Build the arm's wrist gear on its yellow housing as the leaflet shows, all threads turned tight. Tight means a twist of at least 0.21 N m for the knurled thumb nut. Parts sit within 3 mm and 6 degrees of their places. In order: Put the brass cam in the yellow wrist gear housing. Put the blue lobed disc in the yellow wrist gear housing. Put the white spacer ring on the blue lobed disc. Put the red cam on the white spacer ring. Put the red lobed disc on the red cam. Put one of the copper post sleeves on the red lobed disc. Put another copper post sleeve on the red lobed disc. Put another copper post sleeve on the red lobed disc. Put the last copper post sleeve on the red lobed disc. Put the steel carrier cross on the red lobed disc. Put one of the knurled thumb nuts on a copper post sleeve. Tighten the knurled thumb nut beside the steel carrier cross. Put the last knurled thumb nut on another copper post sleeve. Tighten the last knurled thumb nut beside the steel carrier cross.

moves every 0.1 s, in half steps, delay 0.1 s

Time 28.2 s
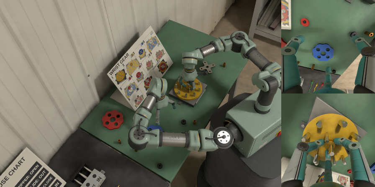C555 R535905539499600499442498419033t500479647i523513647m478513647e603843560 L492887488500600500597500526135t500575647i565463647m435462647e469832422

R503498497m495503500
Rm496502499
Rm498501499
Rm502499500
Ri498499499
Rt500503499i495497498m503498499
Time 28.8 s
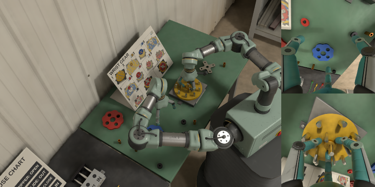C555 R535905539499600499442498419043t500472646i526515647m474515647e603843560 L492887488500600500597500526135t500575647i565463647m435462647e469832422

Rt500506498i491495497m507496497
Rt500499500i500500501m501500500
R503496500t500497501
hold
hold
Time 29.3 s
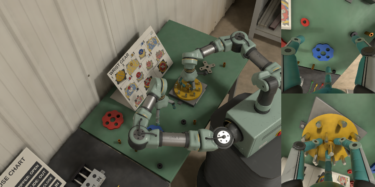C555 R535905539499600499442498419039t500472646i524514647m476514646e603843560 L492887488500600500597500526135t500575647i565463647m435462647e469832422

hold
R503470500 L494508484
R501442499 L480520467
R501412499 L463538442
R504398502t500496500i503502499m496502500 L450552421
R519408526500506500500t500490500i508505499m491505500 L445562412
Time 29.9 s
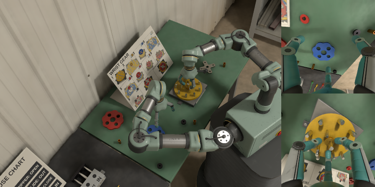C555 R535897540499600499442498419040t500472647i524514647m476514646e603836559 L489891482500600500597500526135t500575647i565463647m435462647e468836413

R534428558500512500500i508504500m492504500 L447564415
R555454599500520500500 L459558434
R569472626500528497500 L474546456
R578486645500534497500 L487528477
R581494648501538499500 L495514488
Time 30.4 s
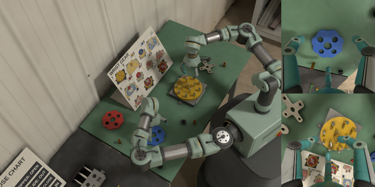C555 R542885555499600499433499426059t500462647i532518647m468519647e615829564 L480903469500600500597500526135t500575647i565463647m435462647e470842399

R580498644501536499500
R575504632501532499500
R560510608501522499500
R544514579503514500500
R528512545503508500500
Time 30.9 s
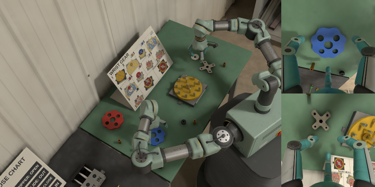C555 R555886581500600499419499441059t500462647i532518647m468519647e625830568 L479904468500600500597500526135t500575647i565463647m435462647e470843398

hold
hold
hold
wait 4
L504496502
hold
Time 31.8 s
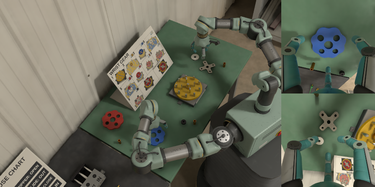C555 R557888585500600500418500443059t500462647i532518647m468519647e626831568 L479904468500600500597500526135t500575647i565463647m435462647e470843398

hold
hold
hold
L504512499
L504526499
L504544499
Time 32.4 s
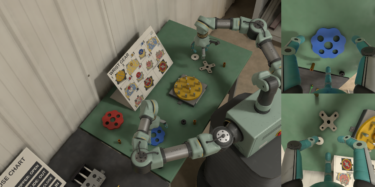C555 R557888585500600500418500443059t500462647i532518647m468519647e626831568 L479906468500600500597500526135t500575647i565463647m435462647e470843398

L504552499
L504546499
L504536499
L503524500500502500500
L503514500
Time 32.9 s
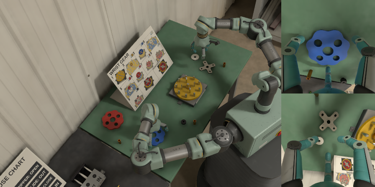C555 R557888585500600500418500443059t500462647i532518647m468519647e626831568 L480914468500600500597500526135t500575647i565463647m435462647e470846399

hold
hold
hold
Lt500495500i496502500m503502500
L501498499t500487500i490506500m510506500
Li490505500m510506500
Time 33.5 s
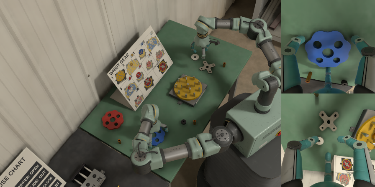C555 R557888585500600500418500443059t500462647i532518647m468519647e626831568 L480916468500600500597500525126t500570647i561465647m438464647e470846399

Lt500496501i493504502m507504502
L503500500t500491502i486508503m515508503
Lt500485502i478513502m523513502
Li478512501
Lt500485501
hold
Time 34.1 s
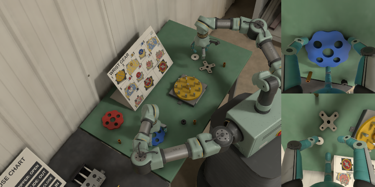C555 R557888585500600500418500443059t500462647i532518647m468519647e626831568 L480915468500600500597500525117t500565648i557468648m441466647e470846399

hold
Lm523513501
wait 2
L503488497
L506474500
L515450513
L530430533500504500500
L554420562500508500500i479510501
L572420586500512500500e489454613
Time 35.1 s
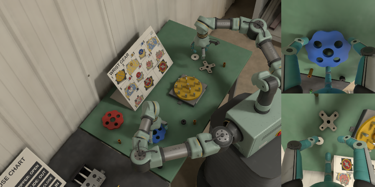C555 R557887585500600500418500443059t500462647i532518647m468519647e626831568 L483907472500600500597500524117t500566648i557468648m441466647e469843403

L586428603500514500500
L594436612500516500500
L597444615500518500500
L598448616500518500500
L601452617500520500500
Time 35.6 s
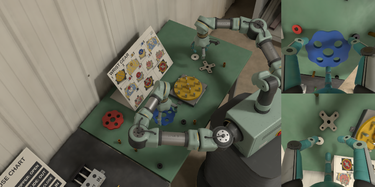C555 R557888585500600500418500443059t500462647i532518647m468519647e626831568 L499895494500600500599500513117t500566648i557468648m441467647e469834431

L601456619500520500500
L602458621500520500500
L602462621500520500500
L603466620501518499500i479509501
L602470618501518499500
